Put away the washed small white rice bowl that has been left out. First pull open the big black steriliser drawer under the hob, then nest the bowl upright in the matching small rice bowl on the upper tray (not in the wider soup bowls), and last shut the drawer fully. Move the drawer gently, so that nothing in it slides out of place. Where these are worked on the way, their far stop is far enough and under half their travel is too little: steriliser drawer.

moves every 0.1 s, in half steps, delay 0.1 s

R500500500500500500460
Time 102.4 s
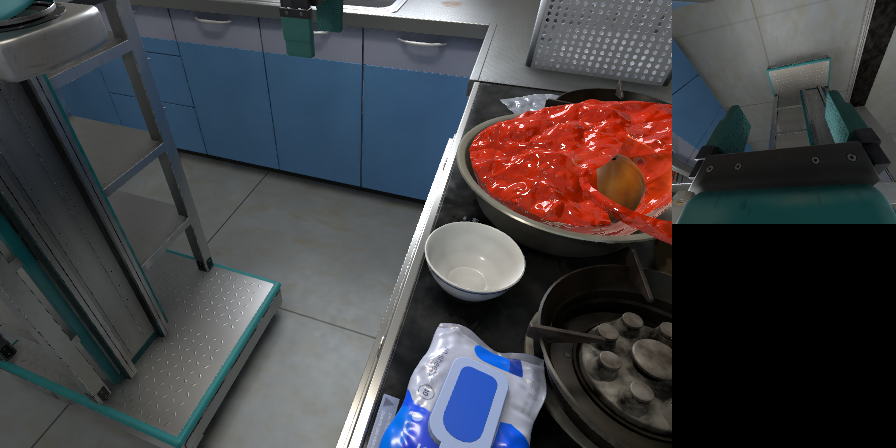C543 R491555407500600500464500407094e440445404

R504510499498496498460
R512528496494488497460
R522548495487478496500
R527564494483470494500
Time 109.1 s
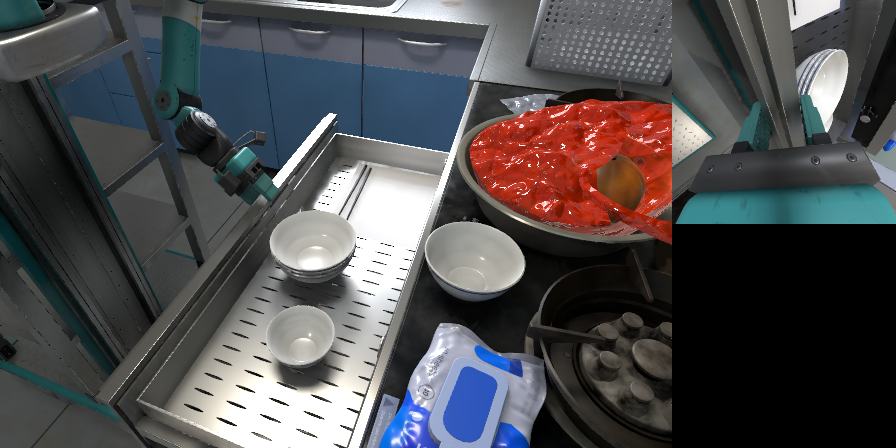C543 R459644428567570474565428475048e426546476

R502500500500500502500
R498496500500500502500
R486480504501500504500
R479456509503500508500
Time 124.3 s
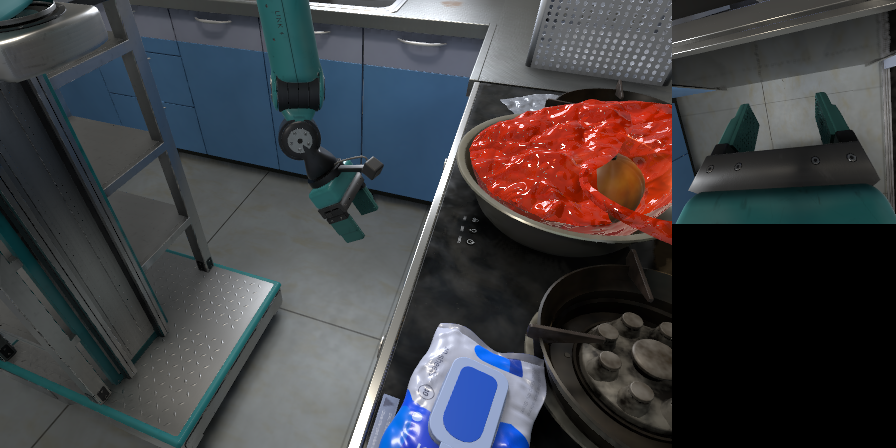C543 R508633395554582479464500407070e477515411

hold
hold
hold
hold
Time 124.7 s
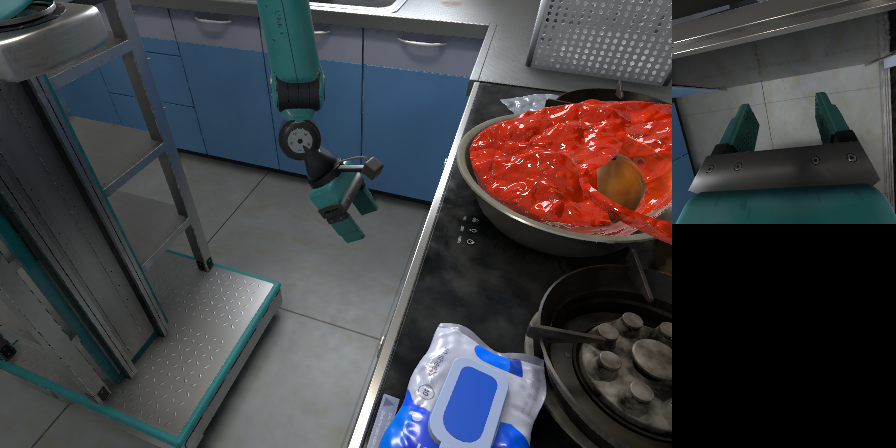C543 R508633395554582479464500407070e477515411

hold
hold
hold
hold
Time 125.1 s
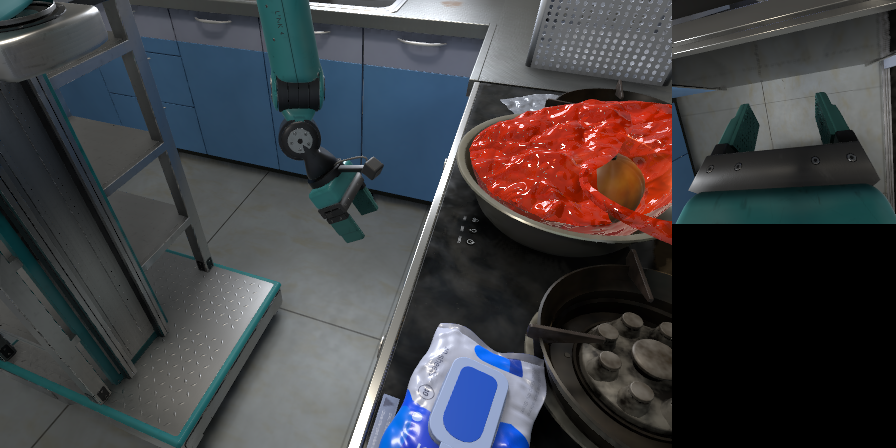C543 R508633395554582479464500407070e477515411

done
